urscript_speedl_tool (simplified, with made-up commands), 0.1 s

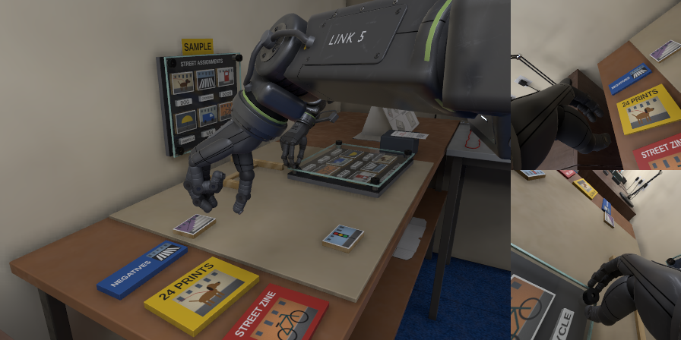R 110 336 1038, 0 100 0, -73 0 -68, 24, tips 7 20 104, 20 56 105, 5 58 106, -8 36 48, -18 35 43. L -45 192 435, 0 100 0, 95 0 -30, 25, tips 12 -20 104, 20 -58 106, 5 -59 105, -8 -34 55, -18 -33 50. Base. Camera 394, -1 32 95, 100 2 0

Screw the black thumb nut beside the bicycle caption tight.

right: speedl(in_tool([-0.011, 0.004, 0.008, 0.00, 0.00, 0.00]), a=5)
right: rq_move(202)
right: set_thumb([0.000, 0.020, 0.000])
right: set_index([0.000, -0.020, 0.000])
right: set_middle([0.000, -0.020, 0.000])
right: set_ring([0.000, 0.000, 0.000])
right: set_little([0.000, 0.000, 0.000])
left: speedl(in_tool([0.000, 0.000, 0.000, 0.00, 0.00, 0.00]), a=5)
left: rq_move(176)
left: set_thumb([0.000, 0.000, 0.000])
left: set_index([0.000, 0.000, 0.000])
left: set_middle([0.000, 0.000, 0.000])
left: set_ring([0.000, 0.000, 0.000])
left: set_little([0.000, 0.000, 0.000])
set_base([0.000, 0.000, 0.00])
